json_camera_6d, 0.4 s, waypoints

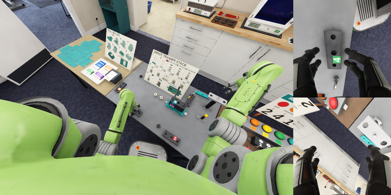R 605 -67 634, 44 15 89, -89 21 40, 126, tips 18 -74 147, 18 74 147, -18 74 147, -18 -74 147. L -117 117 806, 0 50 87, -55 73 -41, 64, tips 18 13 147, 18 -66 146, -18 -66 146, -18 13 147. Base. Camera 796, 0 -50 -86
{"right": {"position": [0.605, -0.067, 0.634], "rotation": [0.127, 0.965, -0.230, -0.891, 0.213, 0.401], "gripper": 0.126, "thumb": [0.018, -0.074, 0.147], "index": [0.018, 0.074, 0.147], "middle": [-0.018, 0.074, 0.147], "ring": [-0.018, -0.074, 0.147]}, "left": {"position": [-0.117, 0.117, 0.806], "rotation": [0.836, 0.475, -0.275, -0.549, 0.727, -0.412], "gripper": 0.064, "thumb": [0.018, 0.013, 0.147], "index": [0.018, -0.066, 0.146], "middle": [-0.018, -0.066, 0.146], "ring": [-0.018, 0.013, 0.147]}, "base": [0.000, 0.000, 0.000]}

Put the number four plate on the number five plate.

{"right": {"position": [0.605, -0.067, 0.634], "rotation": [0.127, 0.965, -0.230, -0.891, 0.213, 0.401], "gripper": 0.126, "thumb": [0.018, -0.074, 0.147], "index": [0.018, 0.074, 0.147], "middle": [-0.018, 0.074, 0.147], "ring": [-0.018, -0.074, 0.147]}, "left": {"position": [-0.117, 0.131, 0.830], "rotation": [0.836, 0.475, -0.275, -0.549, 0.727, -0.412], "gripper": 0.063, "thumb": [0.018, 0.014, 0.147], "index": [0.018, -0.067, 0.146], "middle": [-0.018, -0.067, 0.146], "ring": [-0.018, 0.013, 0.147]}, "base": [0.000, 0.000, 0.000]}
